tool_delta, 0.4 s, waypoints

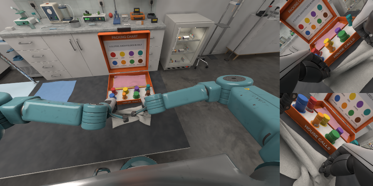R 31 507 266, 2 99 -10, -14 10 99, 0, tips 13 53 122, 22 45 124, 2 47 124. L -133 455 224, 0 100 0, 14 0 -99, 0, tips 16 -57 120, 21 -69 125, 4 -67 123. Base. Head -8 52. Camera 522, 0 79 62, 100 0 0

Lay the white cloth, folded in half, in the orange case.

R499499485494501500533t502468502i500526502m501523501 L499487514505501501500t503481489i500518495m500502499 B500500500
